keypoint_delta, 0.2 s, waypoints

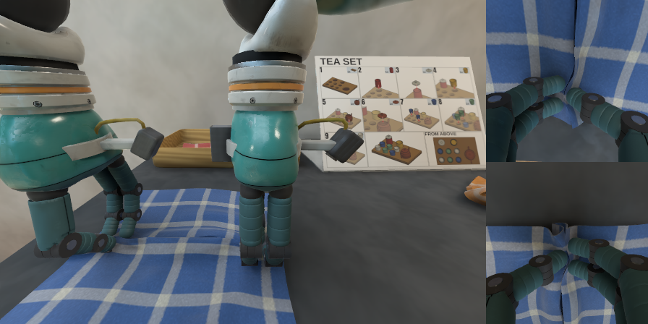R 18 158 137, 0 100 -4, 1 -4 -100, 0, tips 0 -8 143, 12 9 145, -12 8 144. L -160 159 146, 0 100 3, 1 3 -100, 1, tips 0 8 143, 12 -10 144, -12 -11 145. Base. Head 0 23. Camera 975, 0 39 92, 100 0 0

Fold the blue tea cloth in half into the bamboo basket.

R500496499500500501500500501t500504498i500498499m500499499 L499495500502499503502500494t500498499i500504499m500504499 B500500500 E500500
